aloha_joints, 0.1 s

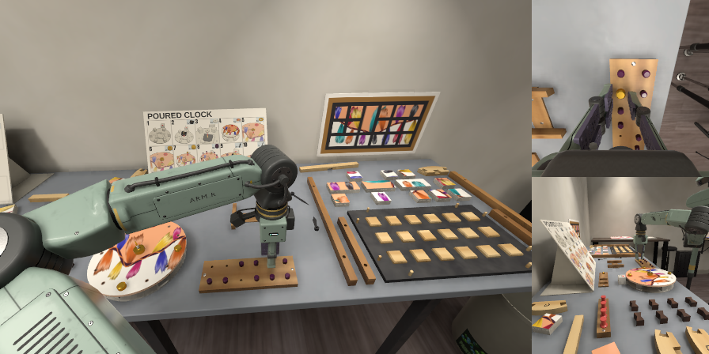R joints -64 106 76 129 -111 -91 21, 580 -20 913, 0 0 -100, -100 -5 0, 25. Torso joints 614. Base. Camera 245 -2 1363, 83 -2 -55, -2 -100 0
[-1.125, 1.847, 1.319, 2.243, -1.944, -1.591, 0.363, 0.20, 0.614, 0.000, 0.000, 0.000]

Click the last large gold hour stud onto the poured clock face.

[-1.127, 1.833, 1.339, 2.257, -1.919, -1.580, 0.358, 0.20, 0.614, 0.000, 0.000, 0.000]
